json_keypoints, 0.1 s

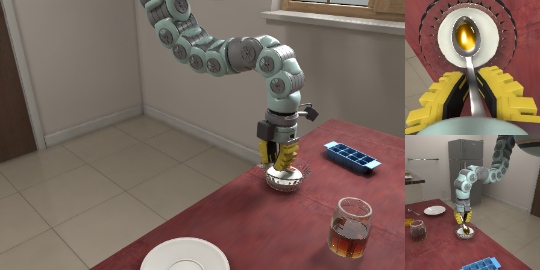R 190 353 74, 4 0 -100, 15 99 0, 10. Camera 791 715 482, -63 -63 -45, -70 71 -1
{"arm": {"points": [185.9, 353.0, 193.8, 188.1, 337.8, 73.9, 192.7, 367.8, 74.0]}}

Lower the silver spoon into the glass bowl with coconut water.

{"arm": {"points": [176.1, 354.5, 187.2, 186.2, 339.3, 67.7, 190.7, 368.4, 68.0]}}
